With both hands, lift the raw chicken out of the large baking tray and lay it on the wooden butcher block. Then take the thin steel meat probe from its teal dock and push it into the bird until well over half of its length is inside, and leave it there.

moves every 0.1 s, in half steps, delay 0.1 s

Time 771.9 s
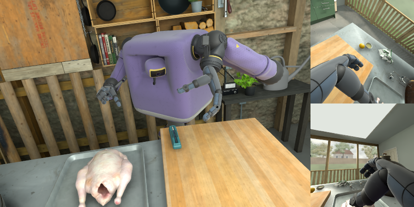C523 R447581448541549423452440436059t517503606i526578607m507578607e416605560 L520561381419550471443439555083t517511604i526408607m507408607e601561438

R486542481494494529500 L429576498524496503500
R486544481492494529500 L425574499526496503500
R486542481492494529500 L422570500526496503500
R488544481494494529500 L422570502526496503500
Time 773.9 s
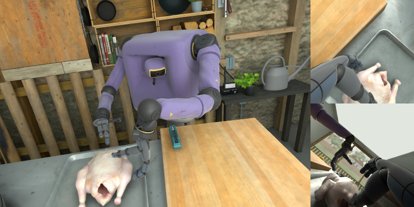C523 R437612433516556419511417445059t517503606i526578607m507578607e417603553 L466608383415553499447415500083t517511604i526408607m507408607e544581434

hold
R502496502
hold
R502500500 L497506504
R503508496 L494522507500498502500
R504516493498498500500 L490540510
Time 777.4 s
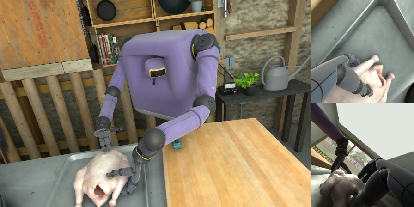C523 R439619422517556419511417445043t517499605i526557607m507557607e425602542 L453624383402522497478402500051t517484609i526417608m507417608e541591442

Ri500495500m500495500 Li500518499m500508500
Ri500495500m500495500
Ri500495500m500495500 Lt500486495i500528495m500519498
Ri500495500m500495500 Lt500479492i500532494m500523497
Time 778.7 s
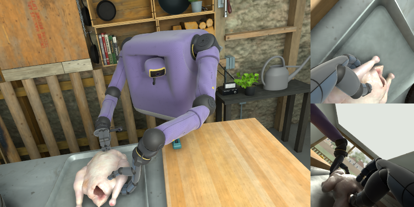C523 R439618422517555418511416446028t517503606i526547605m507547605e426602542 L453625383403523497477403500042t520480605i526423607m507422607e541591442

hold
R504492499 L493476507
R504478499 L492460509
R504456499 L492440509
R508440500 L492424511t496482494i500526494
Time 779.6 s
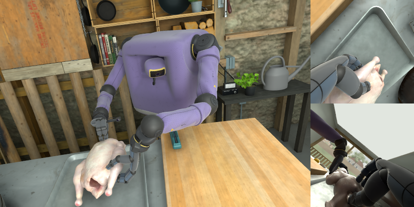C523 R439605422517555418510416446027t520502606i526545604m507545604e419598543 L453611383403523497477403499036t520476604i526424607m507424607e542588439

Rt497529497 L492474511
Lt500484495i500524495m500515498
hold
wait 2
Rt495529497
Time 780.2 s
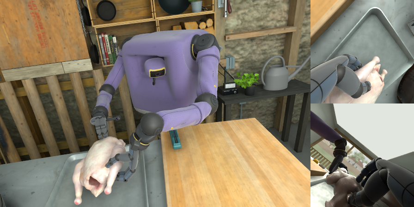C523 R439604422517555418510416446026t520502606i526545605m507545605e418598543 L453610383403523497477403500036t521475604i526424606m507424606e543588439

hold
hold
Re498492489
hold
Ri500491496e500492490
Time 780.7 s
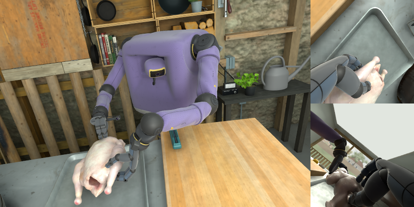C523 R439604422517555418510416446026t519503606i526545604m507545604e418598543 L453610383403523497477403500036t521475604i526424606m507424606e543588439

hold
Re500494490
Re502496490
Rt495528496
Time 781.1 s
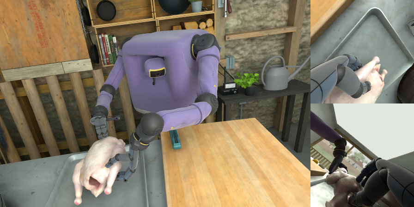C523 R439604422517555418509416446026t519503606i526545605m507545605e419598543 L453610383403523497477403500036t521475604i526424606m507424606e543588439

R518486502503496505500 L503466513499500504500
R535468507503492505500 L524450521499496504500
R551452511503490505500e439428477 L543434527501494504500
R560446515503488505500e439412471 L557424530501492504500e560502494
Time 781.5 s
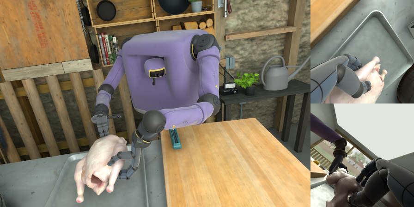C523 R442601423518555418511416446026t519503606i526545605m507545605e415596543 L457608384403523495477403500035t521475604i526424607m507424607e546589439

R564450517503488505500e453416470 L565426532499492504500
R568456518504486503500e472430470 L568434535499490504500
R572468519504486503500t494527497i500491496e488448471 L574446536501490504500
R576476520503486505500e498460471 L578454537501490504500
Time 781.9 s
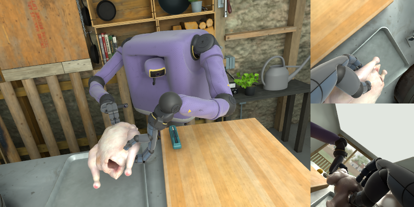C523 R454590426525555420514416447026t519504605i526545605m507545605e405581539 L472597388403523487477403498035t522475604i526424607m507424607e562591439

R579482521503484505500e504468470 L580462539499488504500
R579486521503484505500e508470469 L582464539499488504500
R579488521503484505500e513472468 L582466539499488504500
R582488519503484505500i500492497e517476467 L582468539499488504500
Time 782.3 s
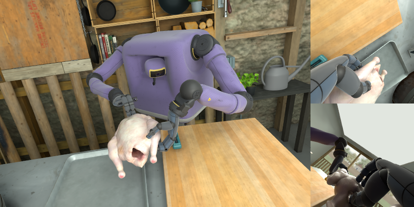C523 R469586430532555423519416449026t518503606i526545605m507545605e406576535 L491593394405523478478403496035t521475604i526424607m507424607e580591444

R582492519503484505500e519478465 L582472539499488504500
R581496521501484506500e523480466 L582476539501488504500m500516498e566502546
R581498521501484506500 L581478541501490504500e554512556
R583500521503484505500 L581480541499488504500e551512562
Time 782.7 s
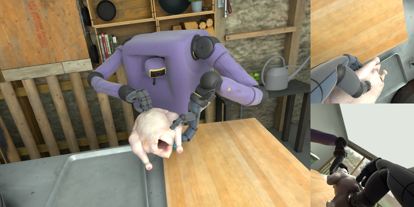C523 R484584434539554426523416451026t518503606i526545605m507545605e409574529 L508591400407522470478403494035t521475604i526424607m507424607e598590453

R584500519503484505500 L581482541499488504500e546514565
R584502519503484507500 L582484539499488504500
R584504519503486507500 L582484539500490502500
R583504521501486504500 L580486539500490502500
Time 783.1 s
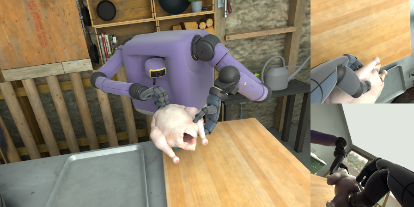C523 R502584438547555431529416454026t518503606i526545605m507545605e416574524 L530590407411522460480402492035t521475604i526424607m507424607e608594469

R585506522501486504500t500528497i500487492 L579488541499490504500
R587506522503488507500 L580488539499490504500
R587506522503488507500e552482464 L580488539499492504500
R586506520501488506500e556486467 L582490539500492502500
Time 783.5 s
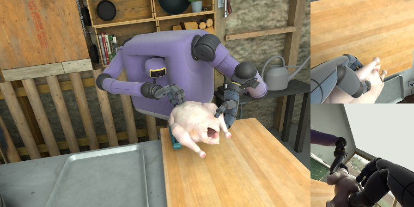C523 R519585442553554435533416456026t519503606i526545604m507545604e425576519 L549591414415522453480402490035t521475604i526424607m507424607e613598486

R584512519501488504500e557494473 L576494538500492502500
R580518519501488504500e559502480 L570502535499492504500
R568536516501490506500 L559522531499494504500
R556560514t498529497i500488494 L544544525499496504500
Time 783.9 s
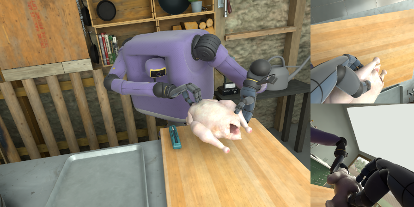C523 R536587446558554439536416459026t520502606i526544604m507544604e436578515 L568593420418522447481402489035t521474604i526424607m507424607e613600503

R541566510501496504500 L527552520
R527560506 L511546515
R518550504e530528512 L500534510
R512540502e523516507 L494524507
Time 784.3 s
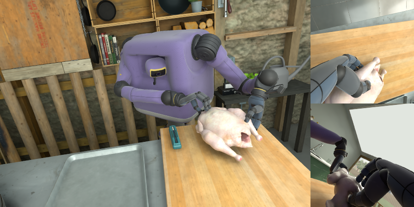C523 R544599448559554440537416460026t520502606i526544604m507544604e446590520 L577605423420522444481402489034t521474604i526424607m507424607e609602514

R506534499e521514508 L491518506502500502500
R504532499t500527498 L490520508
R505526497t499522499i500492496m500498499 L492516509m500515498
R505518495t500516500i500495498m500499500 L492504509m500514498
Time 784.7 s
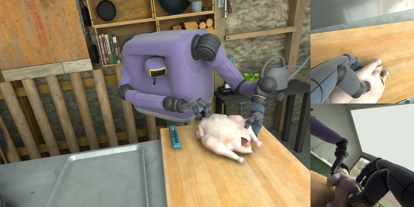C523 R545606449559554440537416461026t518503606i526544604m507544604e449596525 L577612423420521443482402490035t521476604i526426607m507426607e606604517

Rt500510501i500498500m500501501
Rt500506501i500500501m500502502
hold
Li500522495m500512498
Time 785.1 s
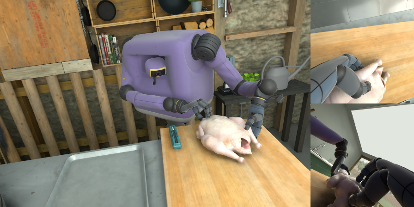C523 R546607450559554440538416462027t517502606i526545604m507545604e450597525 L578613423420520443483402490035t521476604i526426607m507426607e605604518

Rt499505500i500503501m500505502 Lt499492498i500511498m500506499
Rt499503500i500516503m500514503 Lt500501500i500499500m500499500
Rt499501500i500523503m500524503 Lt500503500i500498500m500498500
Rt498499500i500525502m500525502 Lt500506501i500498500m500498500
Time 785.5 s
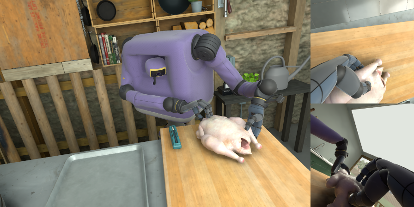C523 R546608449559555441539417461031t519503606i526550605m507550606e450596524 L578613423420520443483402490036t521475604i526423607m507423607e605604518

Ri500520499m500516500 Lt498522502i500494500m500494500
R502498502500500500500i500511499m500511499 Lt498527502i500491500m500490500
Rt498501500 Lt497526500i500493500m500489499
Lt497517498m500493499
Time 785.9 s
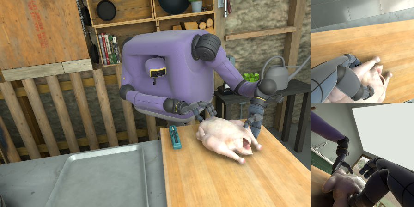C523 R546609448558556441540417460060t517500605i526575607m507575607e450596524 L577613423420521444482402489067t520494607i526411607m507411607e605604517

Rt499504501 Lm500495499
Rt500505501
Rt500506501 Lt499502499m500497499
Rt500507500 Li500502500
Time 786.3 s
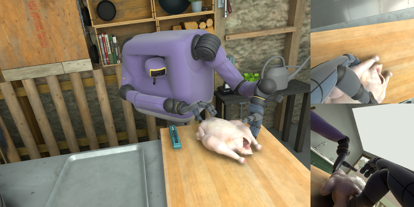C523 R546609448558556441540417460064t516498605i526578607m507578607e450596524 L577613423420521444482402489083t517510605i526407606m507407606e606604517

Rt500508500
Rt500509501
Rt500508501 Li500502500m500498500
Rt500508501 Li500503500
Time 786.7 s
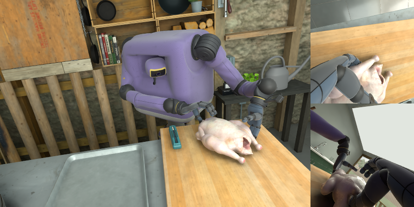C523 R546610448558557441540418460062t516500605i526578607m507578607e450596524 L577613423420521444482402489083t517511604i526407606m507407606e606604517

Rt500509501
hold
Rt501510501
Lm500499500
hold
Rt500510500 Li500504500
Li500504501
Rt500510500
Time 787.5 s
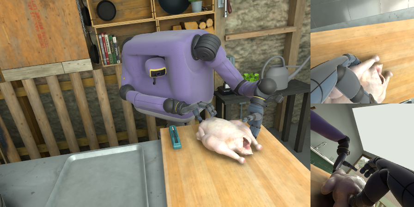C523 R546610448558557441540418460061t517501605i526578607m507578607e450596524 L577613423420521444482402489083t517511604i526407606m507407606e606604517

Lm500499500
Rt500510501
hold
Lm500499500
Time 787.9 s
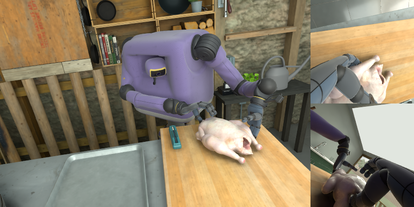C523 R546610448558557441540418460060t517502605i526578607m507578607e450596524 L577613423420521444482402488083t517511604i526408606m507408606e606604517

R491486514 L512496513
R471478531e456494505 L531496529i500502500
R454470533499498504500t500508500e438488505 L547490540i500501500m500499500
R446462526496496509500e430470494 L552478543m500499500
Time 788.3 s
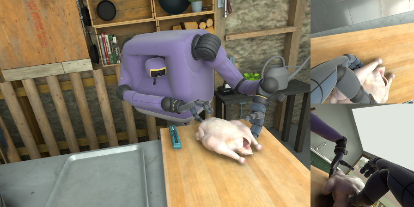C523 R542607452558556441539417460055t517507606i526578607m507578607e446596525 L581613427419521445482402488083t517511604i526408607m507408607e606603520

R450476514494494517500t500496500e436456485 L547456530i500500499
R463490509493492525500t500493500e450446477 L536432514i500499500
R474502509490490531500t500492500e461440473 L526424503i500500499m500500499
R473504511489490532500e464436474 L520430500i500501500m500501500
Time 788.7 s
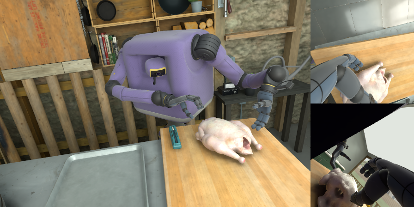C523 R532604455552562441554423466056t517506606i526578607m507578607e432587522 L590602432420521444482402488083t517511604i526408606m507408606e610598524

R471502510489490532500e468432475 L512452500i500501500m500501500
R473502511489488532500e476432477 L504478503
R475502511491488533500e482432480
R473504511491490535500e486430481 Li500499500m500499500
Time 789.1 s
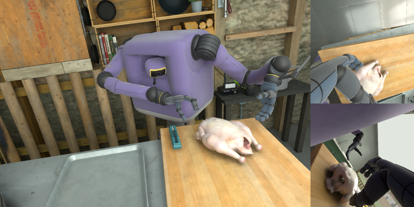C523 R526605456541568440573436477059t517503606i526578607m507578607e426573517 L592594432420521445482402488083t517511604i526409606m507409606e615594521

R473504511489490534500e490432481
R473506511489490532500e493434484
R475508511489488532500e499438487
R475512511489488532500e504444489
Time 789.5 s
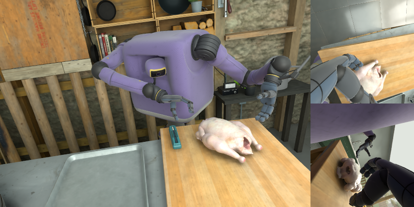C523 R519607458528572437589455488059t517503606i526578607m507578607e423559514 L592594432420521445482402488083t517511604i526408606m507408606e615594521

R475514513491490533500e506444489
R473514511491490533500e510446490
R471514510489490532500e514448491
R473514511489490532500e514452493
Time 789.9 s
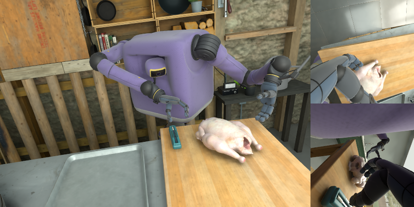C523 R513610459515573433598478498059t517503606i526578607m507578607e424547511 L592594432420521445482402488083t517511604i526408606m507408606e615594521

R475514511492490531500e516460493
R480510508493492525500e511468496
R486506507495496515500e509482498
R495500505496498507500e504492499
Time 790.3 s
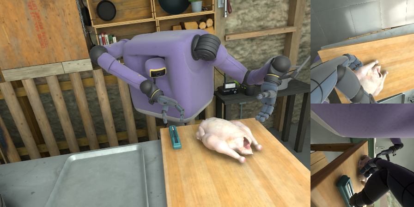C523 R508613461505570429600499506059t517503606i526578607m507578607e427539510 L592594432419521445482402488083t517511604i526408606m507408606e615594521

hold
R500498502500500500500
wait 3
R499498504 L499496504
hold
L499496504
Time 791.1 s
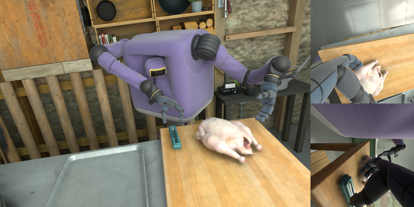C523 R508614461504570429600500506059t517503606i526578607m507578607e427538510 L592594432420521445482402488083t517511604i526408606m507408606e615594521

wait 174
R500500502
R500510502
R500522502e491536502
R498532502e489550504
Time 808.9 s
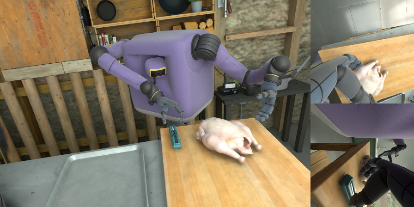C523 R508615461504570429600500506059t517503606i526578607m507578607e427539510 L592594432420521445482402488083t517511604i526408606m507408606e615594521

R496534499e493552505
R498530500e495544505
R500522502e497532504
R500512502e500518502
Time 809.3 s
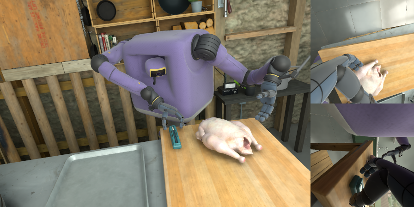C523 R507623461504570429600501506059t517503606i526578607m507578607e425549511 L592594432419521445482402488083t517511604i526408606m507408606e615594521

hold
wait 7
Rt500503500i500495500m500495500
hold
Ri500495500m500495500
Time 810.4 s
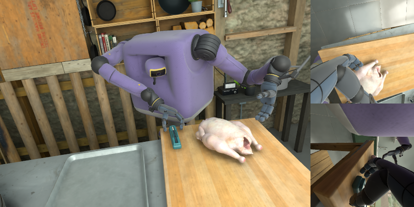C523 R507624460504570429600500506058t517503606i526577607m507577607e425552511 L592594432420521445482402488083t517511604i526408606m507408606e615594521

Rt500503500i500495500m500495500
Ri500495500m500495500
Rt500503500i500495500m500495500
Ri500495500m500495500
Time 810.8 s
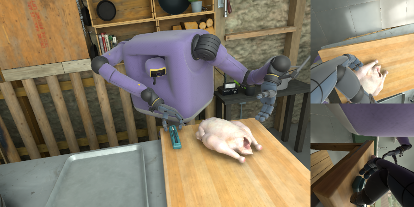C523 R507624460504570429600500506049t517506606i526571607m507571607e425552511 L592594432420521445482402488083t517511604i526408606m507408606e615594521

Rt500503500i500495500m500495500
Rt500503500i500495500m500495500
Rt500503500i500495500m500495500
Rt500503500i500495500m500495500
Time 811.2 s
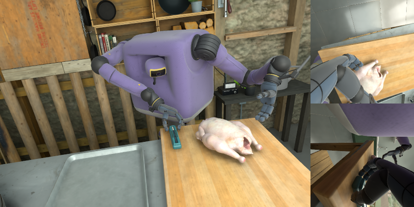C523 R507624461504570429600500506042t517509606i526567607m507567607e425552511 L592594432420521445482402488083t517511604i526408606m507408606e615594521

Rt500504500i500495500m500495500
Rt500505500i500494500m500494500
Rt500500499i500497500m500494500
Rt500503499i500498499m500498499
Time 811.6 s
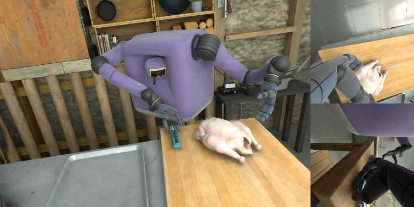C523 R507624461504570429600500506034t517512606i526562607m507562607e425552511 L592594432420521445482402488083t517511604i526408606m507408606e615594521

Rt501515498i500492497m500496498
Rt502526495i500486494m500492497
Rt502529493i500482493m500490497
hold
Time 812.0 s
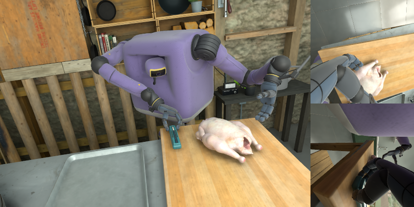C523 R507624460504570429600500506031t517513606i526560606m507560606e425552511 L592594432420521445482402488083t517511604i526408606m507408606e615594521

Rt502528492i500480492m500488496
hold
Rt503528492
hold
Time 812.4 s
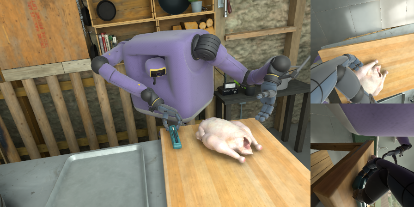C523 R507624460504570429600500506029t516515606i526560606m507560606e425552511 L592594432420521445482402488083t517511604i526408606m507408606e615594521

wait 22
Rt504528492
hold
hold
hold
hold
hold
hold
hold
hold
hold
hold
hold
hold
hold
hold
hold
hold
hold
hold
hold
hold
hold
R499484504501500496500
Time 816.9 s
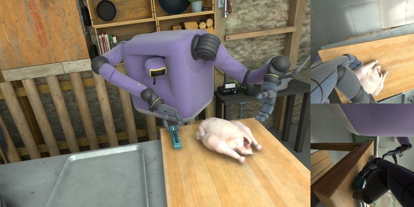C523 R507624460504570429600500506029t517515606i526560606m507560606e425552511 L592594432420521445482402488083t517511604i526408606m507408606e615594521

R497472504500500490500e477510514
R496472501500500480500t505525493i500482493m500490497e462542527
R494482501502500472500t505520495i500486495m500492498e457568538
R492488500501500467500t505523494i500484494m500491497e462574543
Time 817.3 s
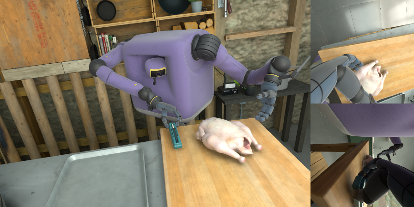C523 R507620461512570429599489506029t516515606i526559606m507559606e420555515 L592594432420521445482402488083t517511604i526408606m507408606e615594521

R492488500501502465500t505526493i500483493m500490497
R493490503501502465500t504529492i500481493m500489497
R493490503501502467500
R491490502501502467500
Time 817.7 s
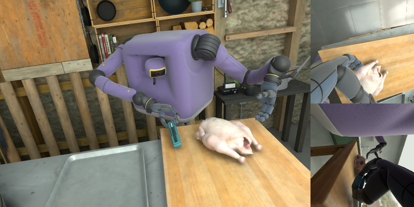C523 R506618460526566430595468505029t517514606i526559606m507559606e413571524 L592594432419521445482402488083t517511604i526408606m507408606e615594521

R493490503499502465500
R494492507499502465500
R495494513501504467500
R496496520499504467500
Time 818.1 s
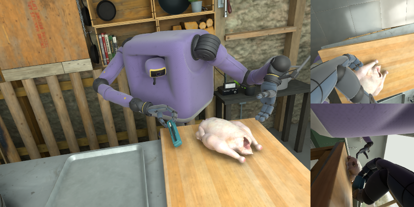C523 R505616461542557430582442502029t516514606i526559607m507559607e413585534 L592594432419521445482402488083t517511604i526408606m507408606e615594521

R497500524497506467500
R497502526499508467500
R499502526499506467500
R499502526499506467500
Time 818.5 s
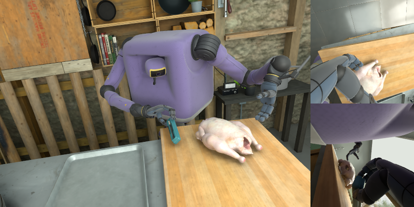C523 R505617466552545428565424499029t516514606i526559607m507559607e417599547 L592594432419521445482402488083t517511604i526408606m507408606e615594521

R499502526499506467500
R499502526499506467500
R496506528497506467500
R496510530497504467500
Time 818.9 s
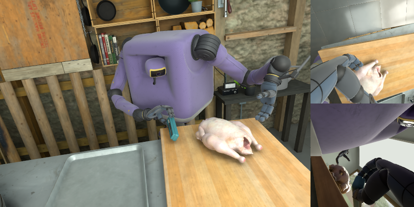C523 R505617470558533426547412497029t516514606i526559607m507559607e424609558 L592594432419521445482402488083t517511604i526408606m507408606e615594521

R498512530497502467500
R498514530497500467500
R498514528496500469500
R499512524497500473500
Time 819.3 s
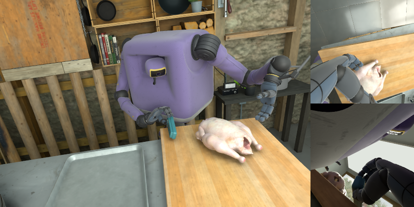C523 R505620477563515424521402498029t516514606i526559607m507559607e432615566 L592594432419521445482402488083t517511604i526408606m507408606e615594521

R500510520497500477500
R500508512497500477500t506529492i500481492
R499504506499500477500
R500502502498500479500
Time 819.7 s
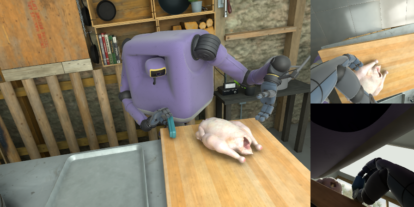C523 R505622480565503424504400500029t517514606i526559607m507559607e438618568 L592594432420521445482402488083t517511604i526408606m507408606e615594521

R500500502498500479500
R500500502496500479500
R502500502496500479500
R502500502499500477500
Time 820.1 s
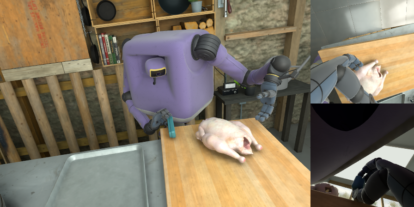C523 R505623480564492424488401501029t517514606i526559607m507559607e444619567 L592594432420521445482402488083t517511604i526408606m507408606e615594521

R499500504499500477500
R499500504496500479500
R500500502498500479500
R500498502499500487500
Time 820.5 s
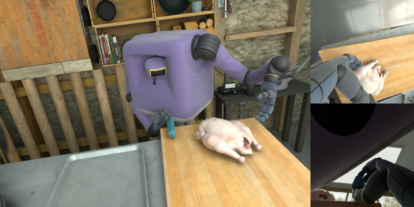C523 R505623480562479424470405502029t517514606i526559607m507559607e451620565 L592594432420521445482402488083t517511604i526408606m507408606e615594521

hold
hold
hold
hold
